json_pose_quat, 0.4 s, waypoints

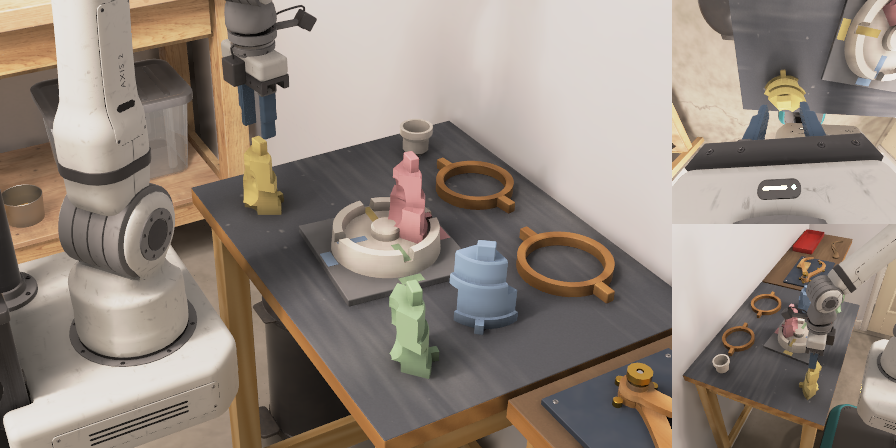R 335 201 149, 1 0 -100, 14 -99 0, 44. Camera -164 -1023 832, 38 74 -55, 89 -46 -1
{"arm": {"position": [0.335, 0.201, 0.149], "rotation": [0.000, 0.997, 0.072, 0.005], "gripper": 0.044}}

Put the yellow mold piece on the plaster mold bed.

{"arm": {"position": [0.335, 0.200, 0.122], "rotation": [-0.001, 0.998, 0.064, 0.004]}}
